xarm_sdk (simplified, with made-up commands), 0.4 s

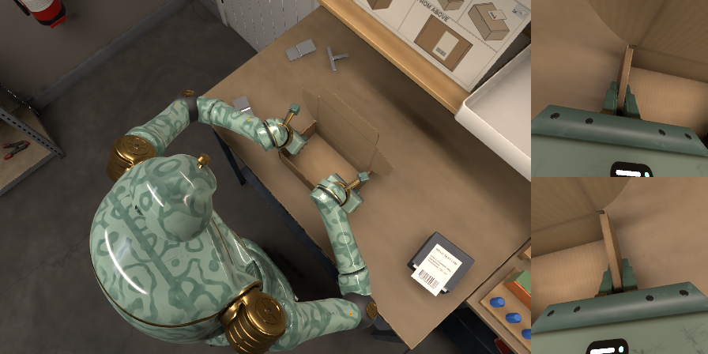R 503 -105 29, 53 1 -85, 2 -100 0, 11. L 500 125 44, 53 1 -85, 2 -100 0, 9. Base. Camera 159 -331 1225, 14 34 -93, 77 -63 -12
right.set_servo_cartesian([502.6, -104.8, 28.6, -179.7, -31.9, 1.1])
right.set_gripper_position(83)
left.set_servo_cartesian([499.7, 124.6, 44.3, -179.8, -32.0, 1.0])
left.set_gripper_position(73)
base.move(0.0, 0.0, 0.0)

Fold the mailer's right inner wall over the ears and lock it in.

right.set_servo_cartesian([503.3, -105.7, 10.4, -180.3, -31.1, 0.6])
right.set_gripper_position(64)
left.set_servo_cartesian([499.3, 122.2, 45.0, -180.3, -31.9, 0.6])
left.set_gripper_position(54)
base.move(0.0, 0.1, 0.0)
